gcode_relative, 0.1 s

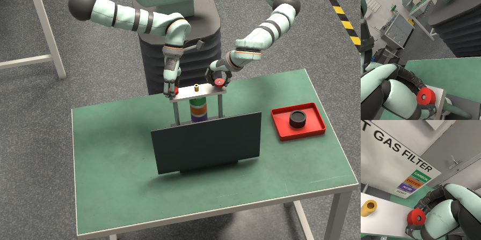R 480 -78 222, 0 0 -100, 87 -49 0, 25, tips 13 20 104, 18 58 105, 3 59 105. L 481 71 223, 0 -1 -100, 56 83 -1, 25, tips 13 -21 104, 17 -60 105, 3 -58 105. Base. Camera 1727 -168 1479, -66 5 -75, 17 98 -8

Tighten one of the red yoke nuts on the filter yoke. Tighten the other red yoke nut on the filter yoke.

T1 G91 G1 X0.1 Y0.8 Z0.4 A0.1 B0.1 C9.3 S27.7
T1 M100 (index) 0.0 1.1 -0.1
T1 M100 (middle) 0.0 1.1 -0.5
T2 G91 G1 X0.0 Y0.0 Z0.0 A-0.1 B-0.2 C9.0 S28.2
T2 M100 (thumb) 0.1 1.4 0.0
T2 M100 (middle) -0.8 -1.3 0.0
